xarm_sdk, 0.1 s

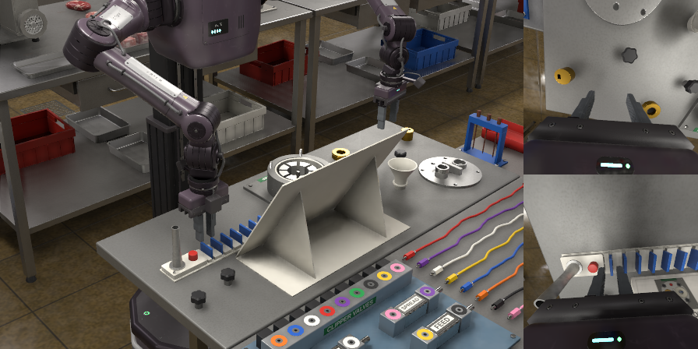R 459 -336 68, 1 0 -100, -1 100 0, 21. L 370 421 96, 0 0 -100, 16 -99 0, 58. Base. Camera 1596 -1192 1013, -65 59 -49, 67 75 1
right.set_servo_cartesian([458.5, -335.8, 67.9, -179.8, 0.4, -179.6])
right.set_gripper_position(160)
left.set_servo_cartesian([369.7, 421.5, 96.3, 179.9, 0.0, 9.1])
left.set_gripper_position(449)
base.move(0.0, 0.0, 0.0)

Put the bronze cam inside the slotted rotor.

right.set_servo_cartesian([458.7, -336.0, 67.7, -179.9, 0.3, -179.6])
left.set_servo_cartesian([367.8, 485.6, 85.8, 179.8, 0.0, 18.6])
